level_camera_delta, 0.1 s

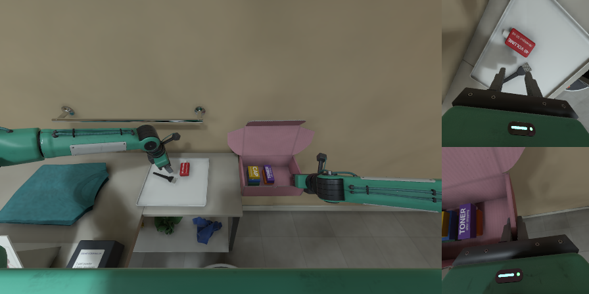R 332 601 381, 0 75 66, 100 0 0, 9. L -237 598 437, 9 99 14, 44 9 -90, 44. Base. Head 0 47. Camera 685, 0 73 68, 100 0 0

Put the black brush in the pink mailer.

R500499500500500501491 L479496495494547508497 B500500500
